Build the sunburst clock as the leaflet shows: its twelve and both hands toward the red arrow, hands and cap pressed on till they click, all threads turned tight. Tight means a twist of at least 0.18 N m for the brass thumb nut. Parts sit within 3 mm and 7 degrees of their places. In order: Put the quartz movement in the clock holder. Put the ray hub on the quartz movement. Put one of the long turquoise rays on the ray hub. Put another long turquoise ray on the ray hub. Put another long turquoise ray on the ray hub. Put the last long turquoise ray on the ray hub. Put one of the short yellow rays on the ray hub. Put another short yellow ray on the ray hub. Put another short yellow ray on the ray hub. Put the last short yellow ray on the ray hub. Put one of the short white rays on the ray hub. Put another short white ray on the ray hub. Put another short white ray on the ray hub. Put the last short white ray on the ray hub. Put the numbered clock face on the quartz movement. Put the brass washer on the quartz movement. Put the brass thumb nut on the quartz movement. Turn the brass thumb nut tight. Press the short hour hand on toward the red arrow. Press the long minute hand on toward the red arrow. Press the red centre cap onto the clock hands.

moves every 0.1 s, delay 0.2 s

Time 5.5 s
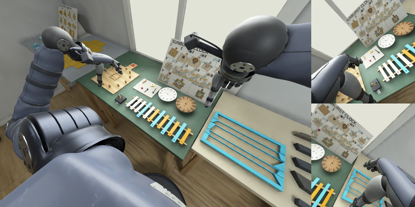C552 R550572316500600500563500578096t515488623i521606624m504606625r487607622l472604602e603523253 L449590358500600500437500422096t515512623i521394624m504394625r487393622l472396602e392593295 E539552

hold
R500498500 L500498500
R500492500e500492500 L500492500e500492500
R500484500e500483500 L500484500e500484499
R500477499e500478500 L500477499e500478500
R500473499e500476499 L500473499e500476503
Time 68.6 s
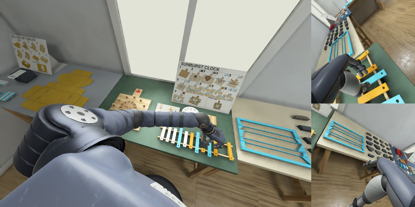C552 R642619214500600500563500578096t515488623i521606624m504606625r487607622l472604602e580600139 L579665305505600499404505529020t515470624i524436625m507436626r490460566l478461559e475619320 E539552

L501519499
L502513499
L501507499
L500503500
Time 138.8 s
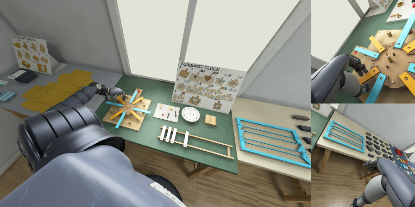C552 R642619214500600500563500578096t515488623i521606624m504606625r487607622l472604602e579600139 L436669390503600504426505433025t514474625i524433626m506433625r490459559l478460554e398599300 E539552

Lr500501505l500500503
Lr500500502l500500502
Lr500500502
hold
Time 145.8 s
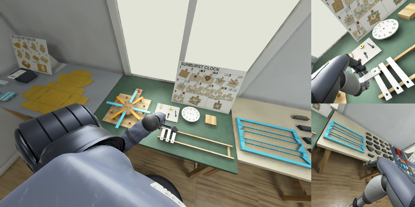C552 R642619214500600500563500578096t515488623i521606624m504606625r487607622l472604602e580600139 L507660333502600498474499403014t515467624i524438626m506438625r490458556l478458551e433632268 E539552

L461500516500454503500e517504511
L461500516500453503500e524506508
L461500516501453503500e530507507
L462501515501454503500e533506509
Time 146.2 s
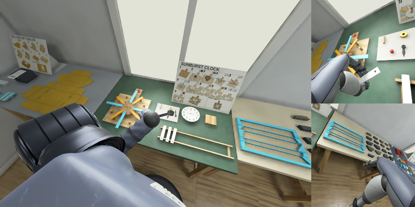C552 R642619214500600500563500578096t515488623i521606624m504606625r487607622l472604602e580600139 L490659340500600498540499408014t515467624i524438626m506438625r490458556l478458551e439634269 E539552

L461501516501454503500e543506508
L461501517501454503500e559504506
L462503515501455502500e566500511
L465505513500458502500e558495519
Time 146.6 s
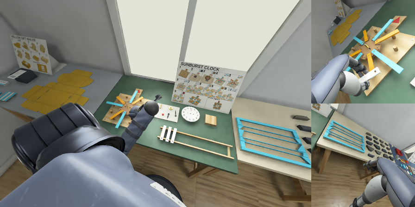C552 R642619214500600500563500578096t515488623i521606624m504606625r487607622l472604602e579600139 L473659347498600500589502454014t515467624i524438626m506438625r490458556l478458551e452636272 E539552

L470507511500463502500e542492525
L482512507500477502500e518495518
L493515503500490501500e499499507
L498511501
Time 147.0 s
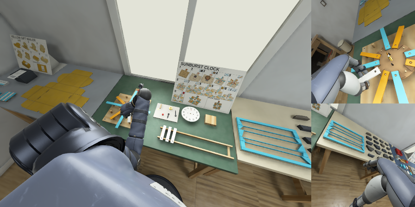C552 R641619214500600500563500578096t515488623i521606624m504606625r487607622l472604602e579600139 L457661352496600499599504514014t515467624i524438626m506438625r490458556l478458551e475635279 E539552

L500504500
hold
hold
hold
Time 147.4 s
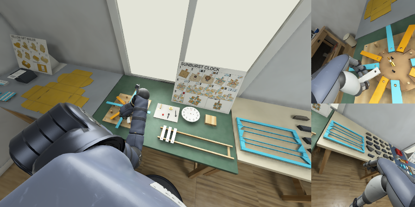C552 R642619214500600500563500578096t515488623i521606624m504606625r487607622l472604602e580600139 L456665353495600498597505523014t515467624i524438626m506438625r490458556l478458551e475635281 E539552

hold
L501504499
L502507499501499500500e495502498
L501508499e492502499
